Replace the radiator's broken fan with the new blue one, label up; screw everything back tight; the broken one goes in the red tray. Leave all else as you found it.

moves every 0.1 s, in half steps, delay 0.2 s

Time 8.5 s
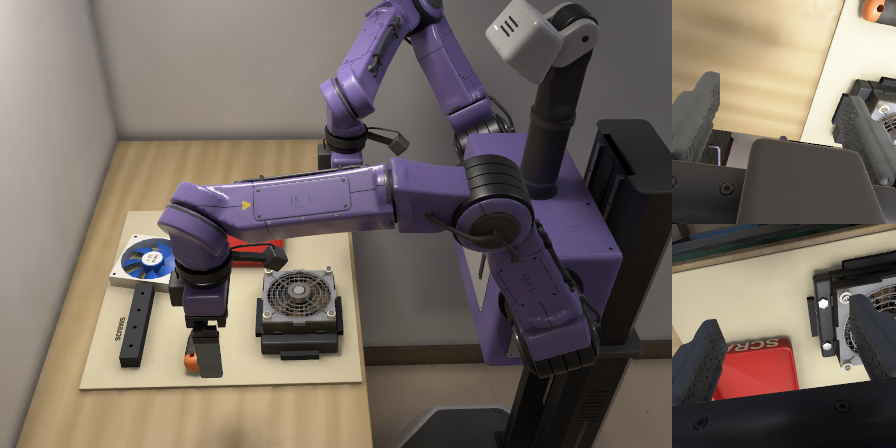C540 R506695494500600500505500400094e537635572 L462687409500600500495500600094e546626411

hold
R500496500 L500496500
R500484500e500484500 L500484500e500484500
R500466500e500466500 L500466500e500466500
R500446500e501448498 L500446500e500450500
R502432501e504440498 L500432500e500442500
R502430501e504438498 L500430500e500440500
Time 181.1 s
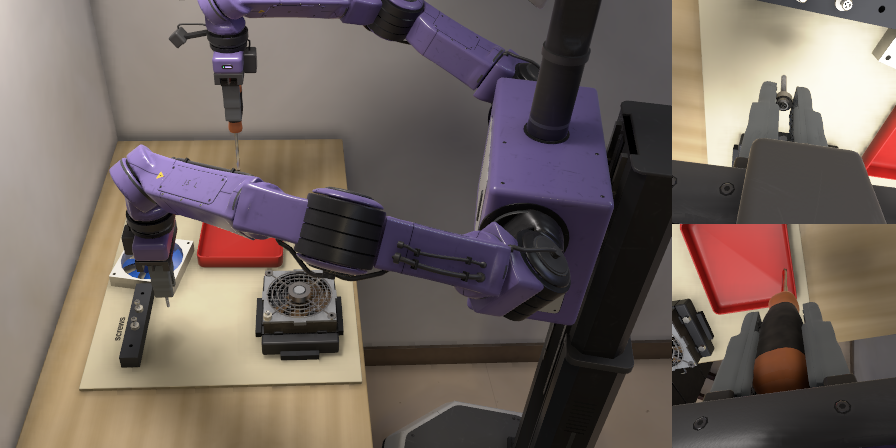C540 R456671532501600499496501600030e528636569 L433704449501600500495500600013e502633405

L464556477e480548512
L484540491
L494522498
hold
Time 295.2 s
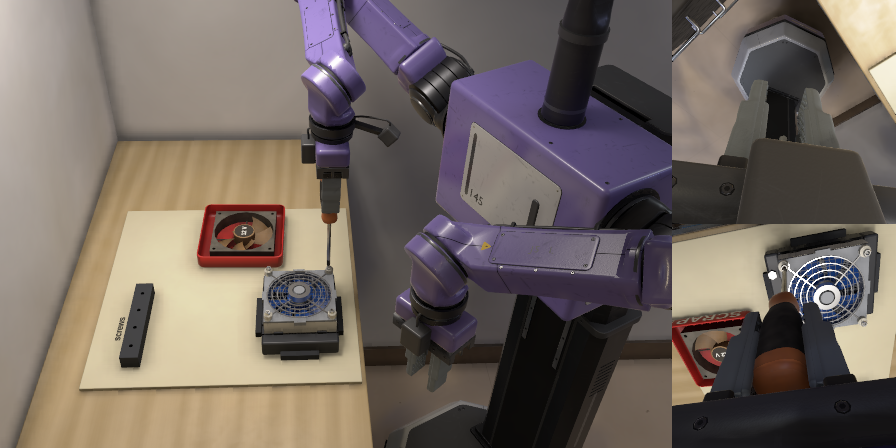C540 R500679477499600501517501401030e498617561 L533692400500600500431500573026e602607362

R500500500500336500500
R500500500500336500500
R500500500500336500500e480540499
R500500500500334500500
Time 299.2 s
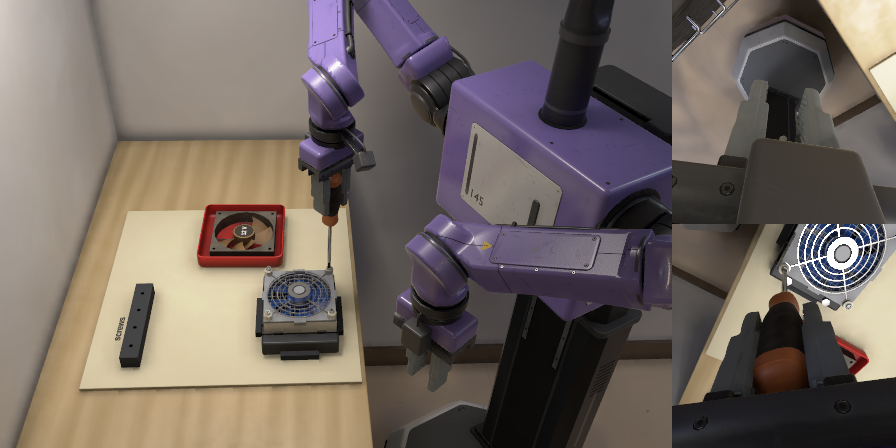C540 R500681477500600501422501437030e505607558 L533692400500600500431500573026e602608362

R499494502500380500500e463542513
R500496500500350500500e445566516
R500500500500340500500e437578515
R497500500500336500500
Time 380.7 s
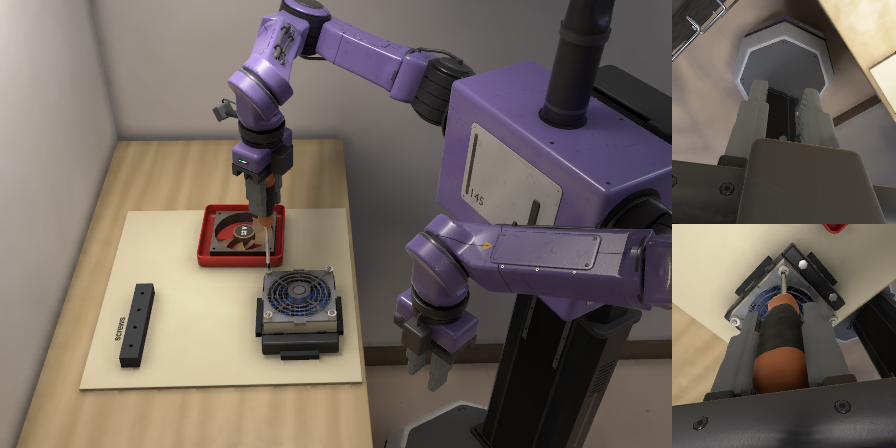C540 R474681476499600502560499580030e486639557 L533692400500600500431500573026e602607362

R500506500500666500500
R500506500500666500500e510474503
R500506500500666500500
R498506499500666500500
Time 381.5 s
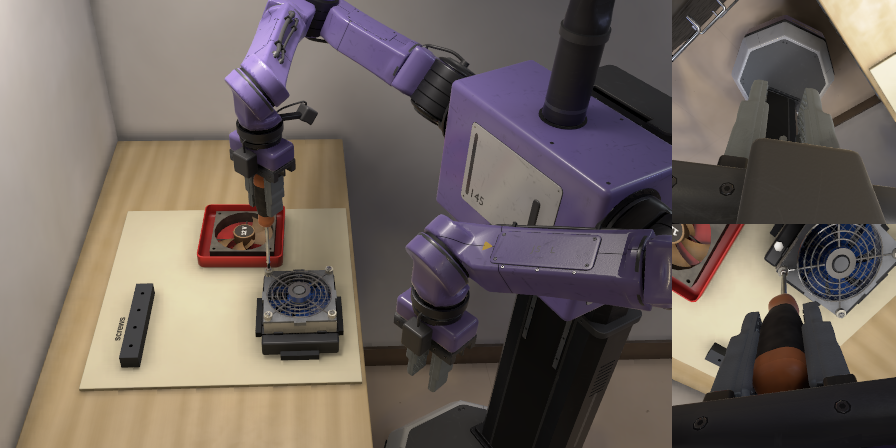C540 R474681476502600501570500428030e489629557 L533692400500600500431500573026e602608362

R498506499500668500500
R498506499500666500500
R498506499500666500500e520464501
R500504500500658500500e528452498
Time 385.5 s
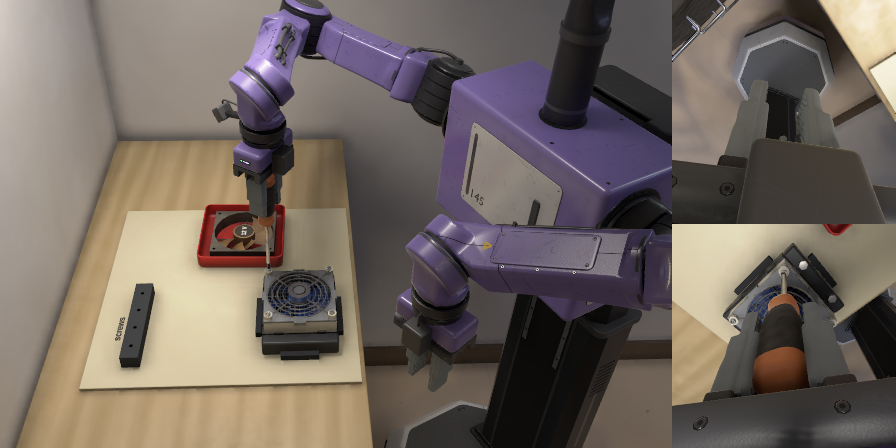C540 R474681476498600502558500581030e486639557 L533692400500600500431500573026e602608362

R501506498500668500500
R501504498500668500500
R500506497500668500500e510472501
R498506499498668499500
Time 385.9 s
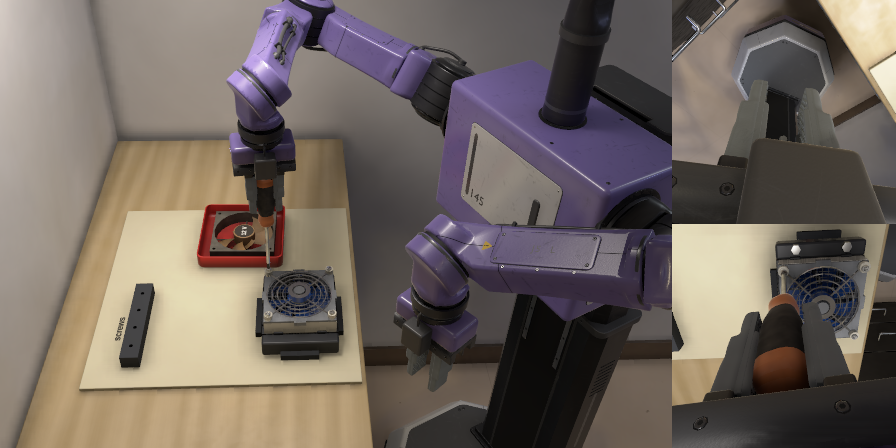C540 R474681476500600502600500508030e487634557 L533691400500600500431500573026e602607362

R498506499498668499500
R500504500498668499500e515472504
R498506499500670500500
R498506499500670500500e516470503
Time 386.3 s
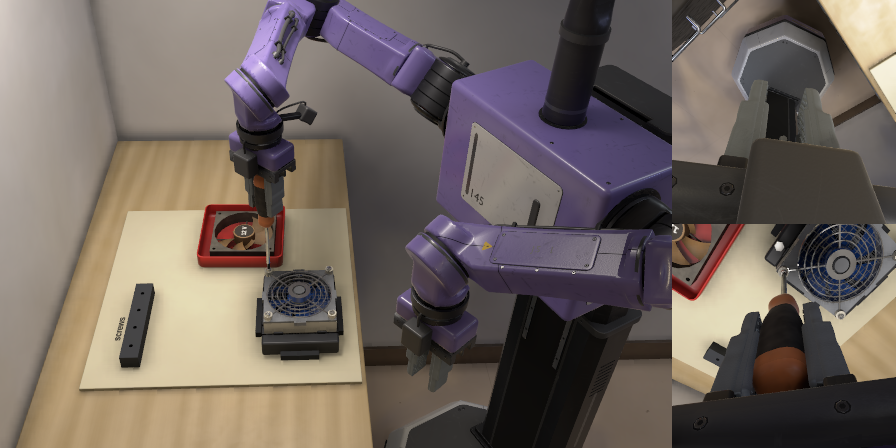C540 R474681476501600502571500429030e489629557 L533692400500600500431500573026e602607362

R498506499500668500500
R498506499500660500500e519468503
R500506500500620500500
hold
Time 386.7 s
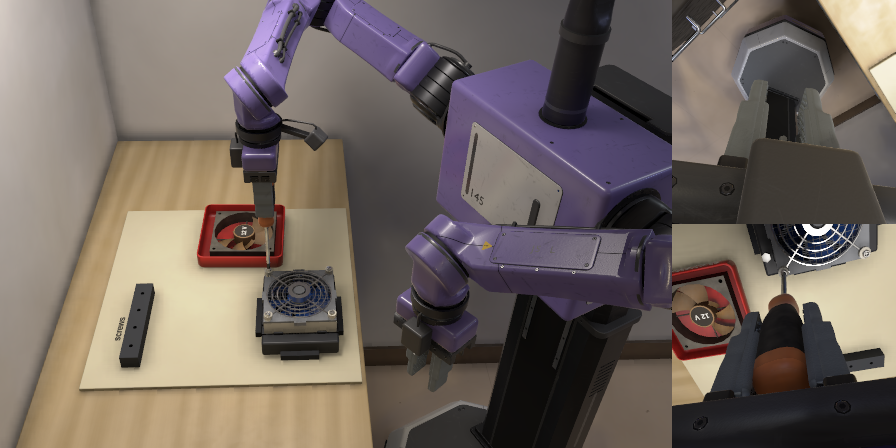C540 R474681476502600500491500400030e491624558 L533692400500600500431500573026e602607362

hold
R500504500498512499500
hold
hold
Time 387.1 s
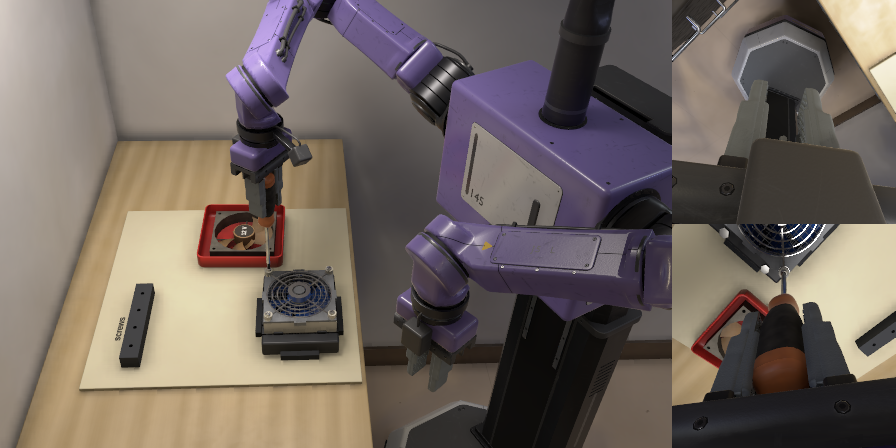C540 R474681476501600499444500417030e493621558 L533692400500600500431500573026e602607362

R500506500500550500500
R498504499500590500500
R498498499500594500500
R498492499500556500500e518468494
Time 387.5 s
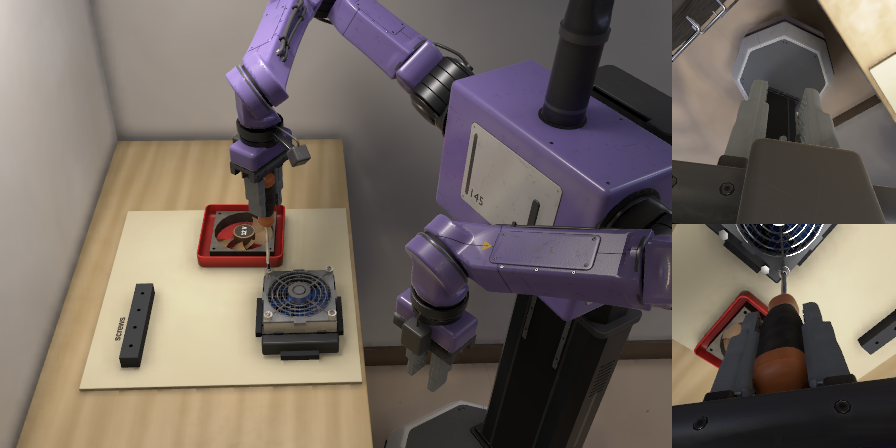C540 R474681476501600498440500420030e493620558 L533692400500600500431500573026e602608362

R500492500500482500500e504492498
R500492500498414499500e492516504
R502496501500368500500e481534504
R500498503500346500500
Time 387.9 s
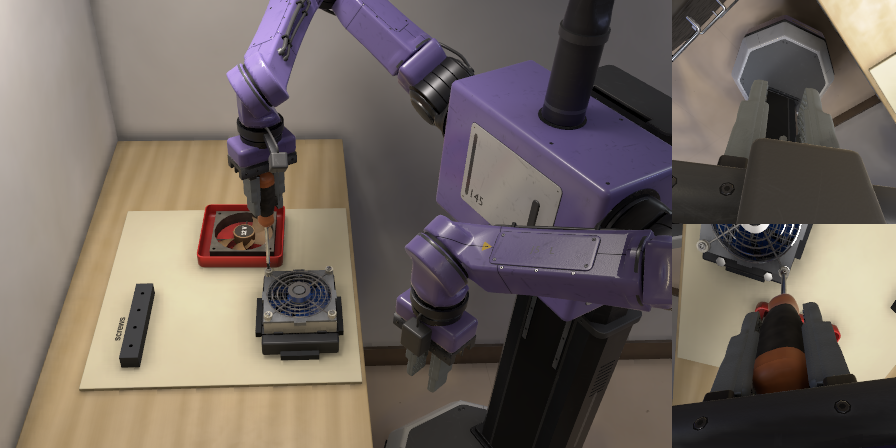C540 R474680476501600498416500445030e496616557 L533692400500600500431500573026e602607362

R499498502500338500500e476542503
R499498502500336500500
R500500500500336500500
R502500501500336500500e480538499
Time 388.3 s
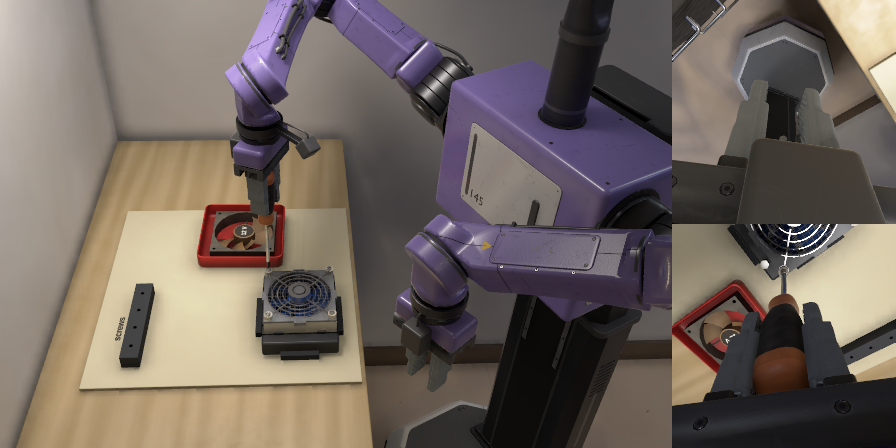C540 R474680476502600499474499403030e493621558 L533692400500600500431500573026e602608362

R502500501500334500500
R500500500500334500500
R499500502500334500500e484534497
R499500502500336500500
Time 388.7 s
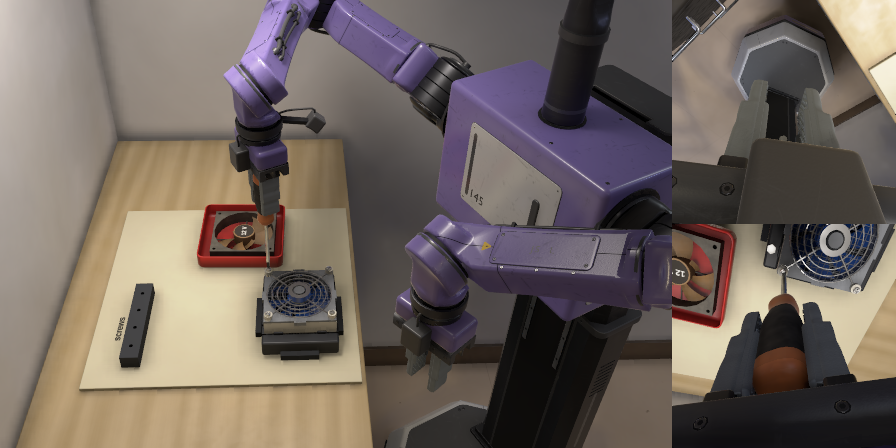C540 R474680476502600501557500418030e490626558 L533692400500600500431500573026e602607362

R500500500500336500500
R500500500500336500500e487536500
R500498500500334500500
R500498500500334500500
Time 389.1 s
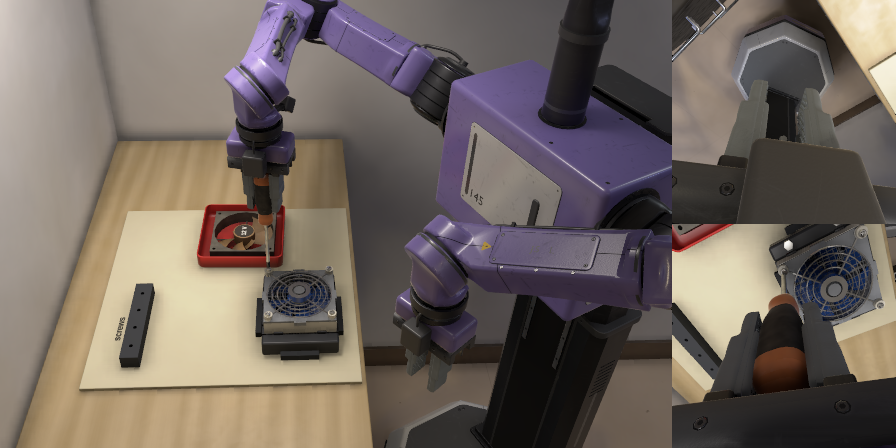C540 R474680476501600502600499490030e488631557 L533692400500600500431500573026e602607362

R498500499500334500500e490536502
R500500500499336502500
R500500500499336502500
R500500500499336502500e493538502
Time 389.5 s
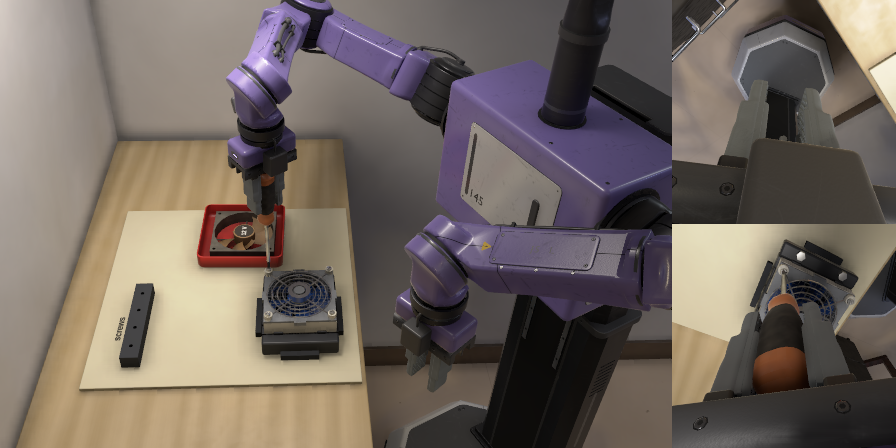C540 R474680476499600502571499570030e486636557 L533692400500600500431500573026e602607362

R500500500500334500500
R500502500500342500500
R500506500500382500500
R500512500500438500500
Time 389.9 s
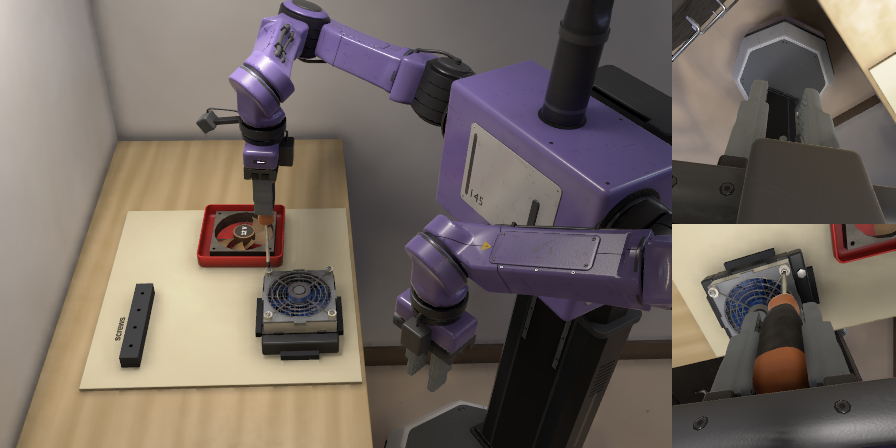C540 R474680476498600500493500600030e485642557 L533692400500600500431500573026e602607362

R500512500500518500500
R500508500500586500500e501490498
R500506500500634500500e503482500
R500506500500656500500
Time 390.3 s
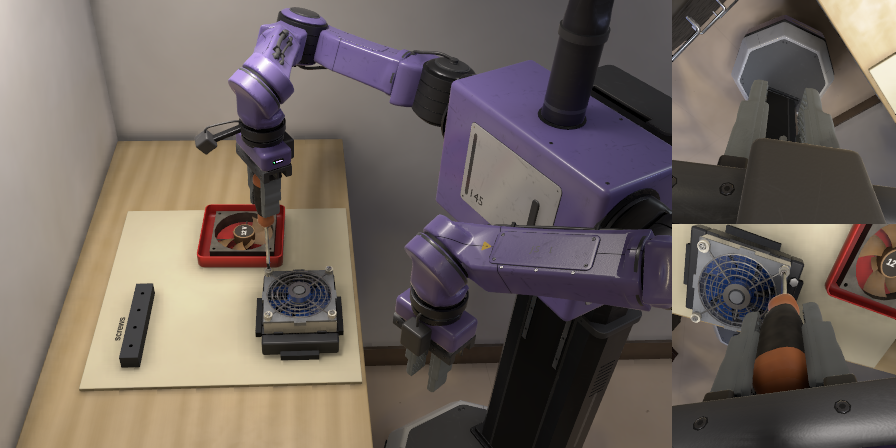C540 R474681476498600499449500586030e485645558 L533692400500600500431500573026e602607362

R500506500500664500500
R500506500500668500500
R500506500500668500500e507468498
R500506500498668499500
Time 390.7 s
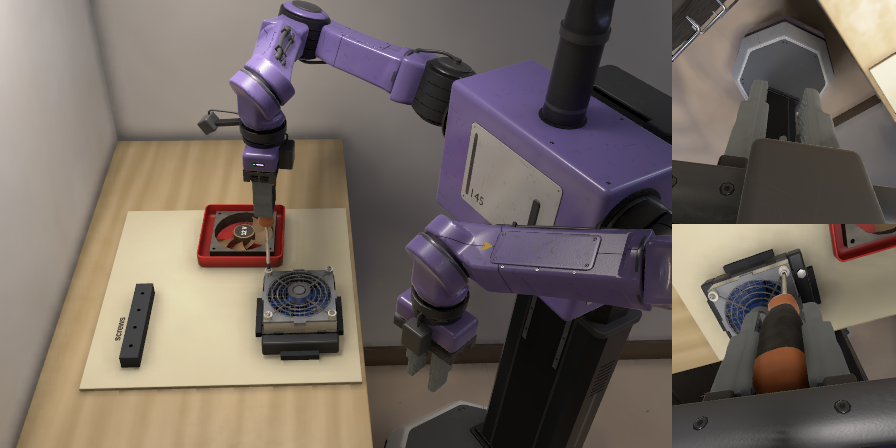C540 R474681476498600501518500598030e485641557 L533692400500600500431500573026e602607362

R498506499498668499500
R498506499498668499500e508472499
R500506500498668499500
R500506500500668500500
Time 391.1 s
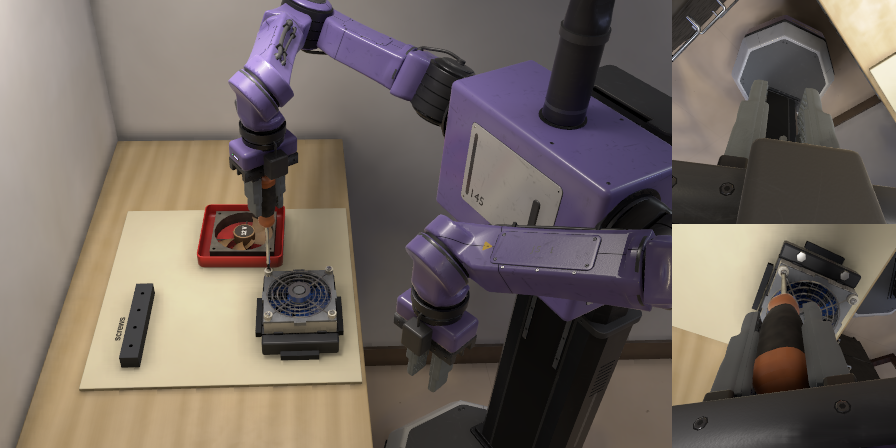C540 R474681476499600502587500550030e487636557 L533692400500600500431500573026e602608362

R500506500500668500500e512472502
R500506497500670500500
R498506499500670500500
R498506499498668499500e514470502
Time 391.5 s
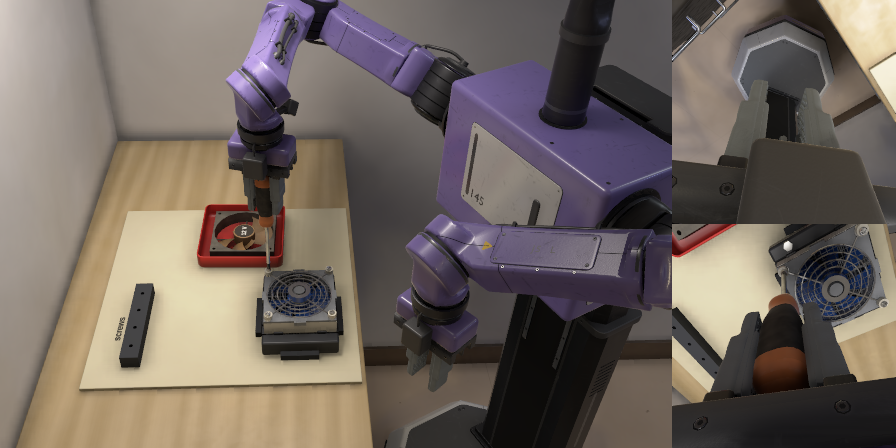C540 R474681476501600502594500466030e488631557 L533692400500600500431500573026e602608362

R498506499498668499500
R498506499498668499500e516472503
R498506499500668500500
R498506499500668500500e518466500
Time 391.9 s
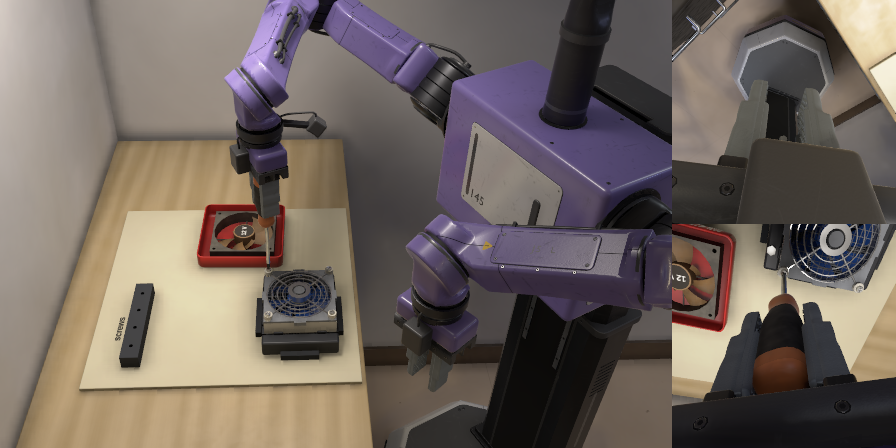C540 R474681476502600500534500406030e490626558 L533692400500600500431500573026e602607362

R498506499500668500500
R498504499500660500500e521464497
R498498499500620500500
R500492500498566499500
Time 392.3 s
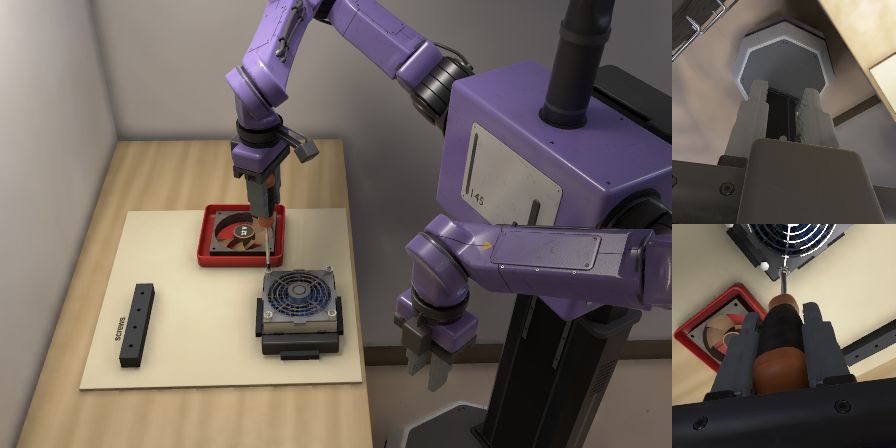C540 R474681476501600499450500413030e493620557 L533692400500600500431500573026e602607362

R500490500500484500500
R500490500498416499500e488522505
R502494501500368500500e479536506
R502498501500346500500
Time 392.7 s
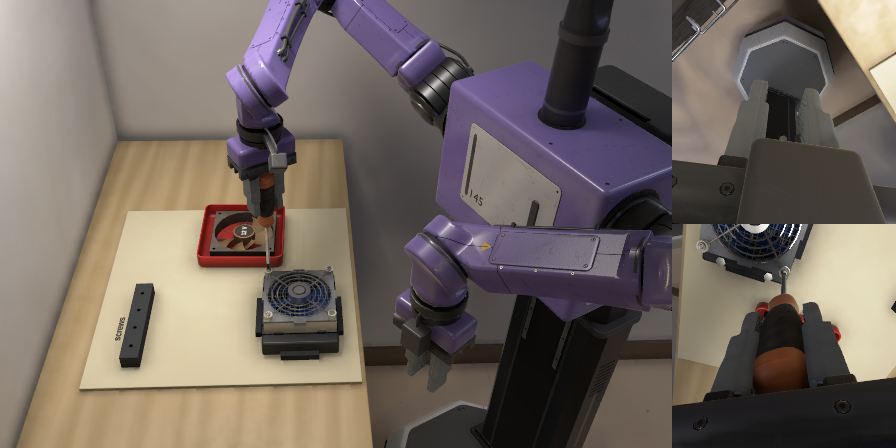C540 R474680476501600498416500446030e496617557 L533692400500600500431500573026e602608362

R499500502500338500500
R499500502500336500500e479540500
R500500500500336500500
R502500501500336500500
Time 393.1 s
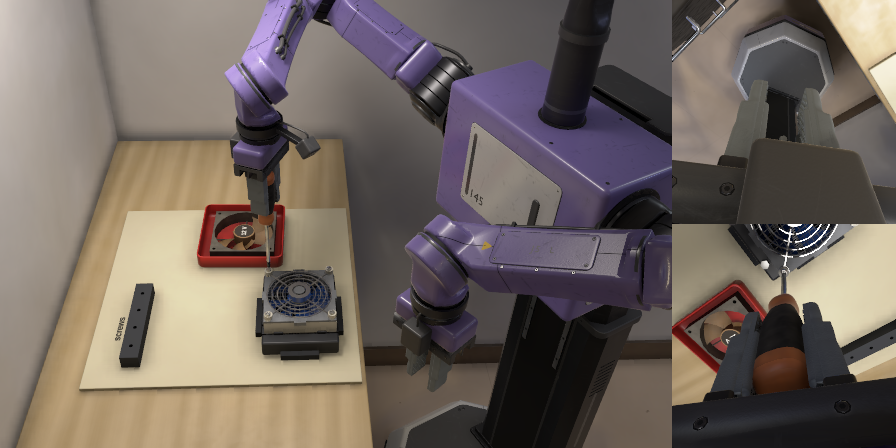C540 R474680476502600499474500403030e493622558 L533692400500600500431500573026e602607362

R500500500500334500500e483536499
R500500500500334500500
R499500502500334500500
R499500502500336500500e486534498
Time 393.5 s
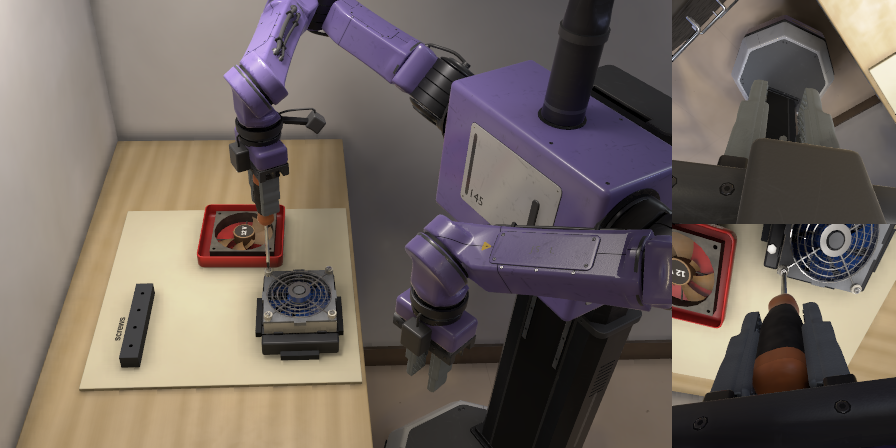C540 R474680476502600501557500418030e490627558 L533692400500600500431500573026e602608362

R499500502500336500500
R500500500500336500500
R500500500500334500500e488534498
R500500500500334500500
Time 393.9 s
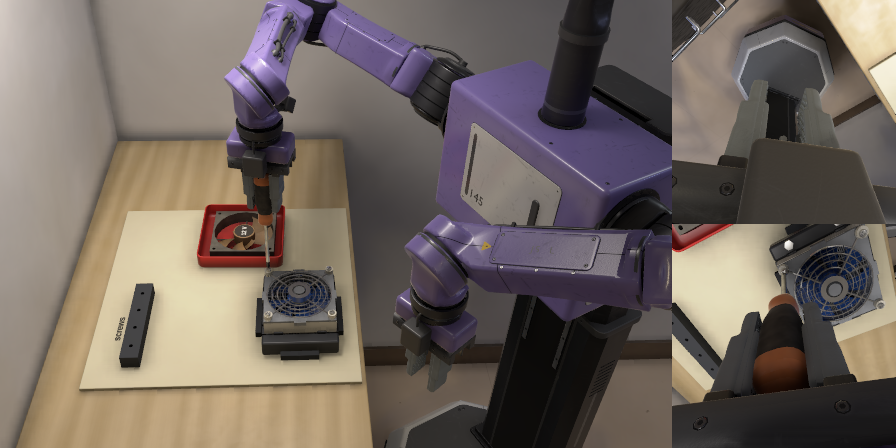C540 R474680476501600502600500490030e488632557 L533692400500600500431500573026e602607362

R500500500500334500500
R500500500500336500500e492536501
R500500500500336500500
R500500500500334500500
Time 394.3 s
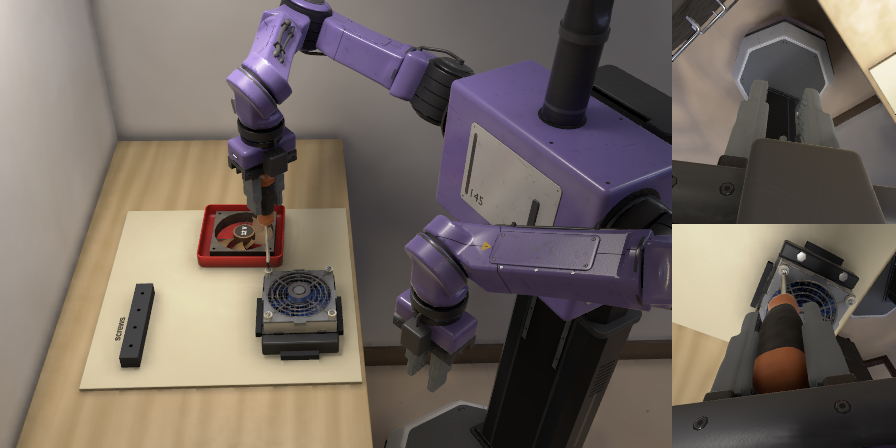C540 R474680476499600502571499570030e486637557 L533692400500600500431500573026e602607362

R500500500500334500500e493538499
R501500498500342500500
R501506498500384500500
R500512500500438500500
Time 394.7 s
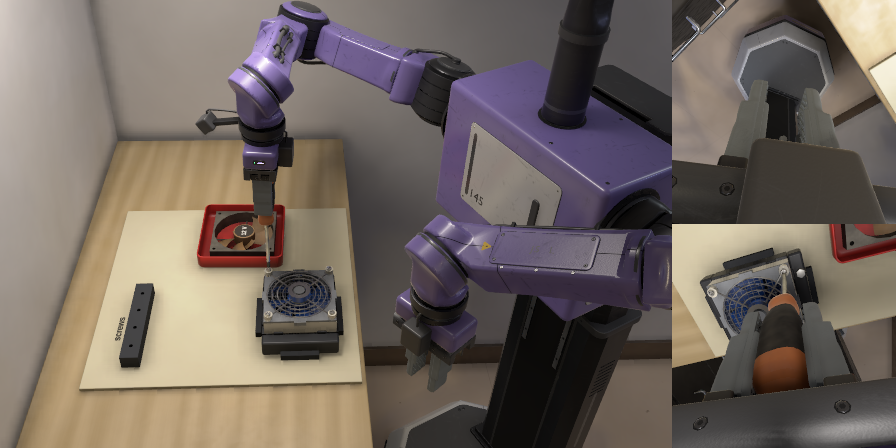C540 R474680476498600501492499600030e485642557 L533692400500600500431500573026e602607362

R500512500500518500500
R500508500500586500500
R500506500500634500500e505478504
R500506500500650500500
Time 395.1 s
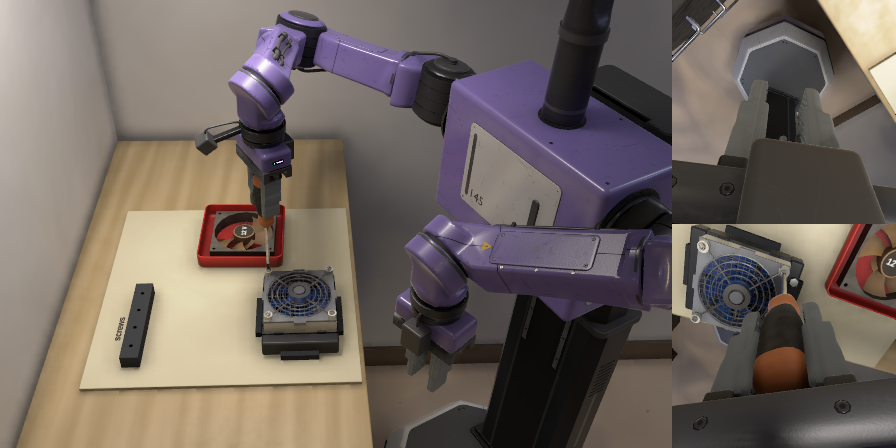C540 R474681476498600500449499586030e484646557 L533692400500600500431500573026e602607362

R500506500498616499500
R500506500498572499500
hold
hold
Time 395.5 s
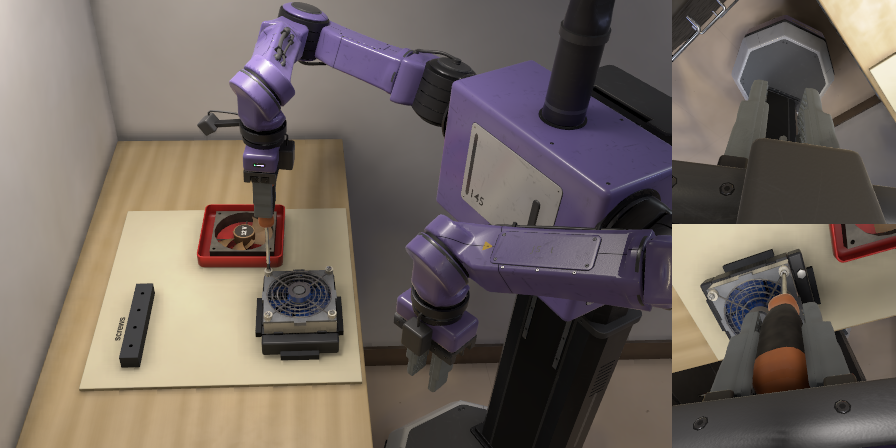C540 R474681476498600501514499599030e485642557 L533692400500600500431500573026e602608362

hold
hold
R498506499500548500500
R500506500500598500500e503486500
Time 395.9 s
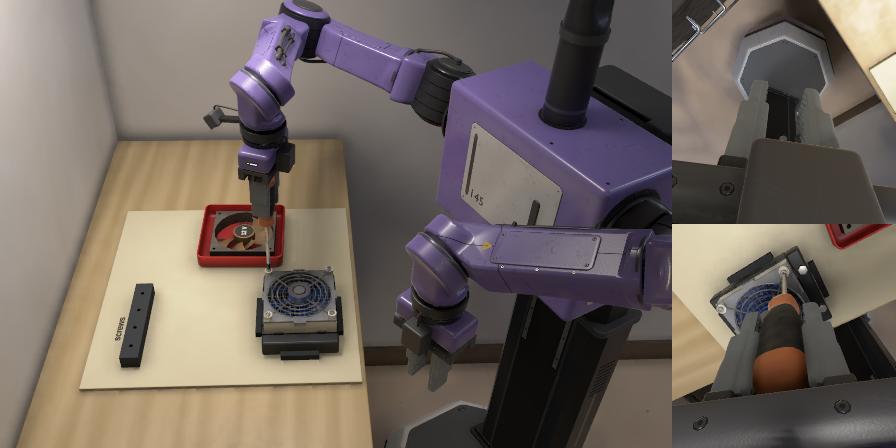C540 R474681476498600501527500596030e485641557 L533692400500600500431500573026e602608362

R500506500500640500500
R500506500498660499500
R498506499498664499500e507472501
R498506499498668499500
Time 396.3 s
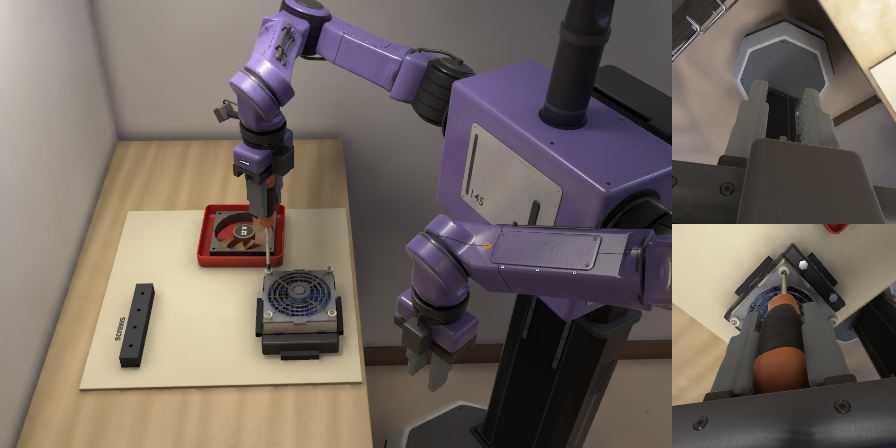C540 R474681476498600502559500581030e486639557 L533692400500600500431500573026e602608362

R498506499498668499500
R500506500500668500500e510472501
R500506500500668500500
R500506500500668500500
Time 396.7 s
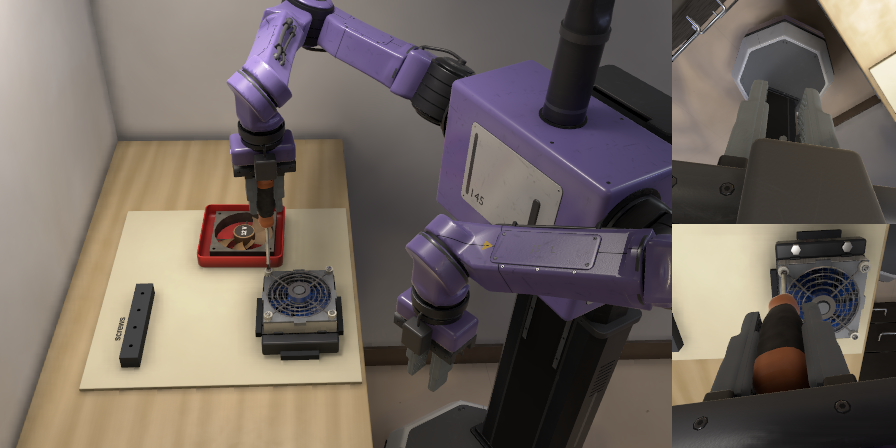C540 R474681476500600502600500508030e487634557 L533692400500600500431500573026e602607362

R498506499498668499500e513472503
R498506499498668499500
R498506499498668499500e515472504
R498506499500668500500
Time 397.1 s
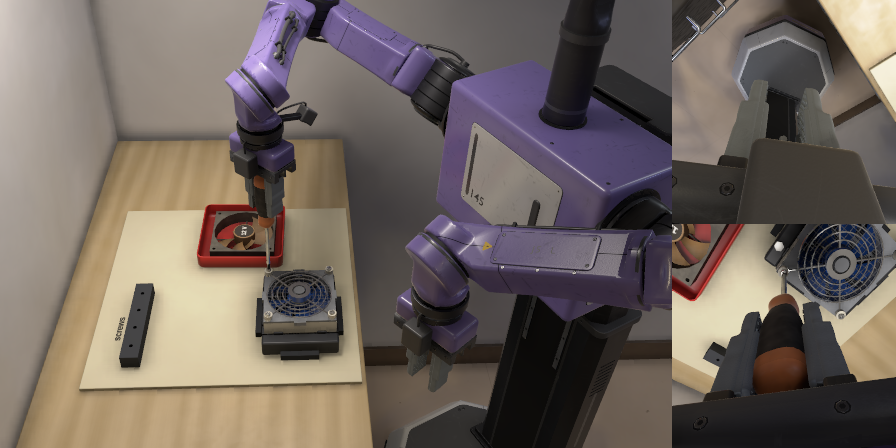C540 R474681476501600501570500429030e489629558 L533692400500600500431500573026e602608362

R500506497500668500500e516470503
R498506499500668500500
R498506499500668500500
R498506499498660499500
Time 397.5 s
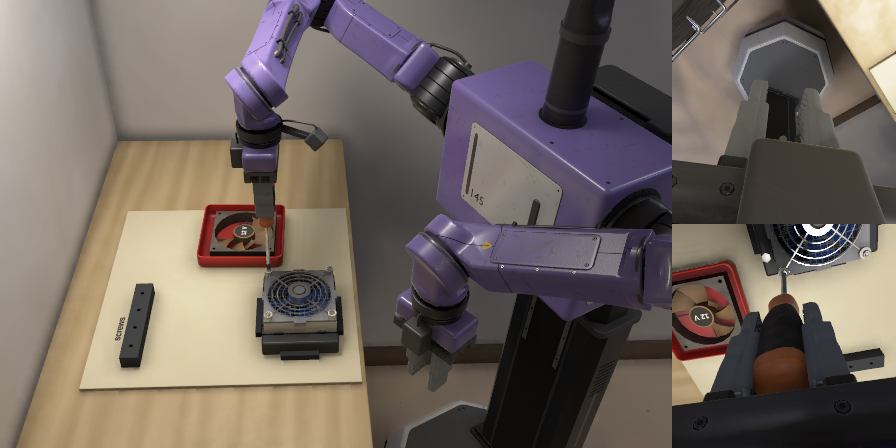C540 R474681476502600500491500400030e491624558 L533692400500600500431500573026e602607362

R498498499498620499500
R500492500498564499500
R500492500498484499500
R500492500500416500500
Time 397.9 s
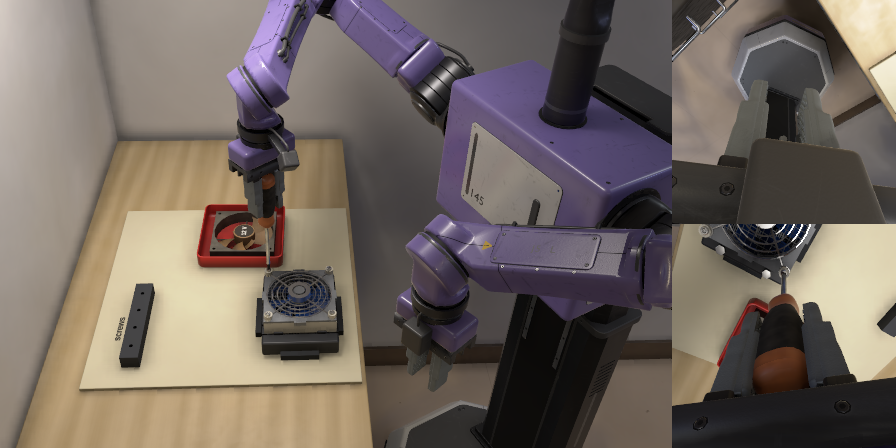C540 R474681476501600498421499439030e495618557 L533692400500600500431500573026e602607362

R500494500500368500500
R502498501500346500500e479536503
R500498500500338500500
R500500500500336500500e476544501
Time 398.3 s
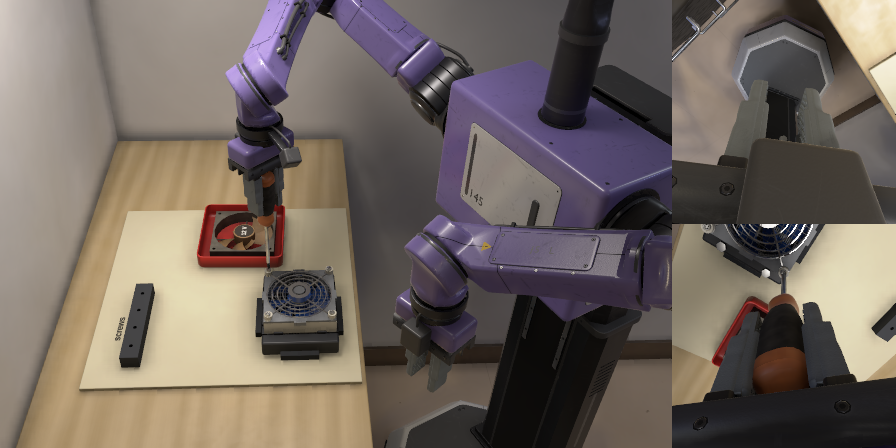C540 R474680476501600498437500423030e495618557 L533692400500600500431500573026e602607362

R499500502500336500500
R500500503500336500500
R500500503500336500500e483536499
R500500500500334500500
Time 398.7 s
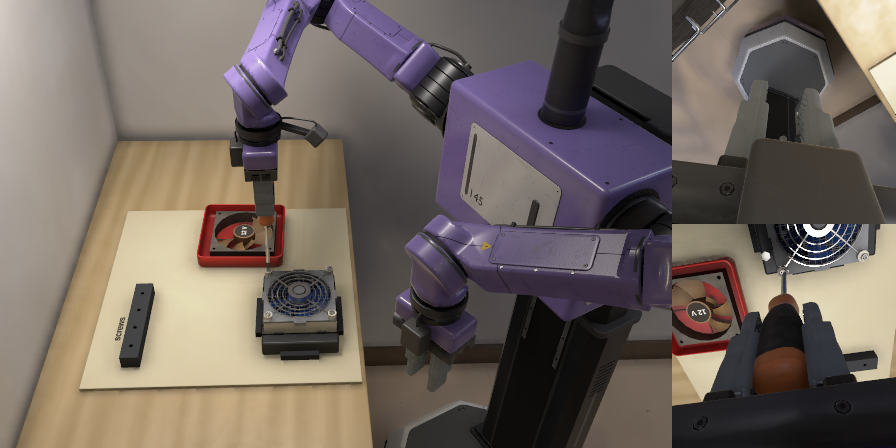C540 R474680476502600500517500401030e491624558 L533692400500600500431500573026e602607362

R500500500500334500500
R500500500500334500500e486534498
R499500502500336500500
R500500500500336500500
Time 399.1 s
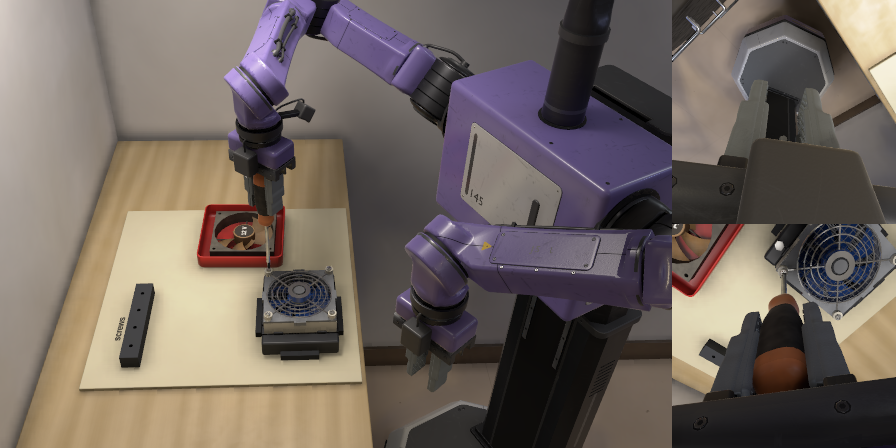C540 R474680476501600502586500449030e489629557 L533692400500600500431500573026e602608362

R499500502500336500500e489536501
R500500500500334500500
R500500500500334500500
R500498500500334500500e492534501
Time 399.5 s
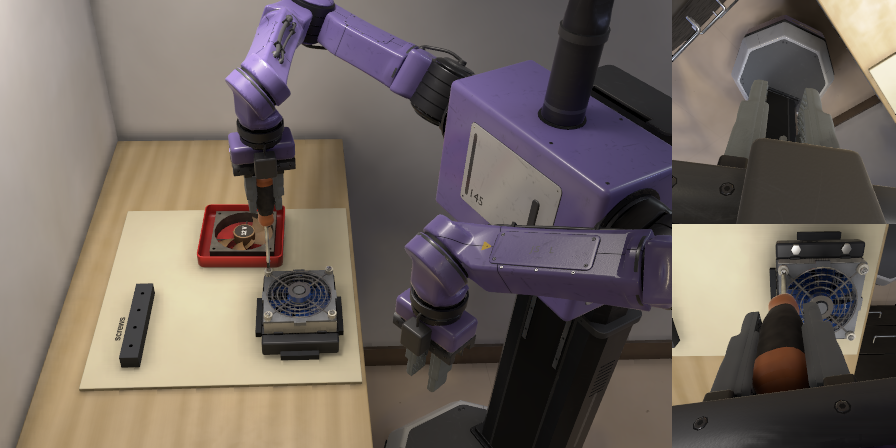C540 R474680476500600502594499533030e487634557 L533692400500600500431500573026e602607362

R500498500500334500500
R500498500500334500500
R498500499500336500500e491540498
R498502499498344499500
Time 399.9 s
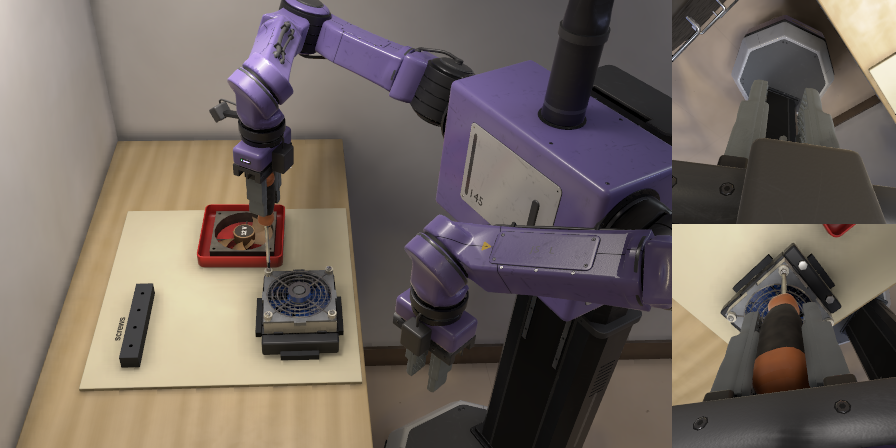C540 R474680476498600501535499594030e486639557 L533692400500600500431500573026e602608362

R500508500498384499500
R500516500498438499500
R500514500499518502500
R500510500500586500500
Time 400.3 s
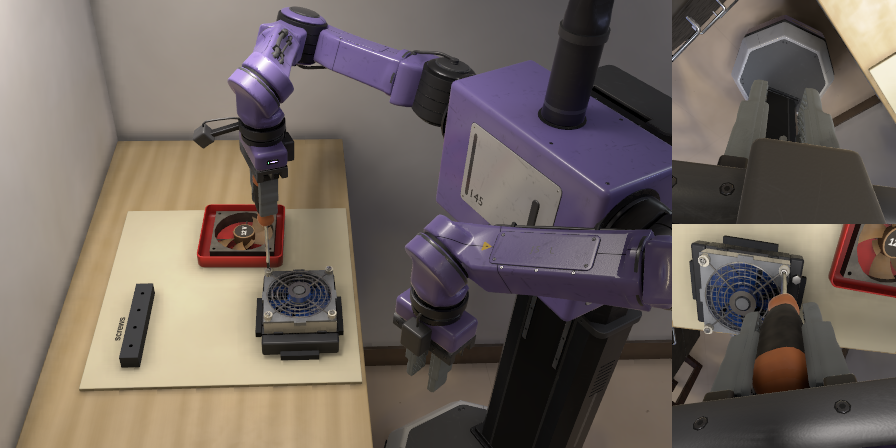C540 R474680476498600500455500589030e484645557 L533692400500600500431500573026e602608362

R500508500500634500500
R500508500500656500500e506472502
R500508500501664498500e504474498
R500508500500668500500
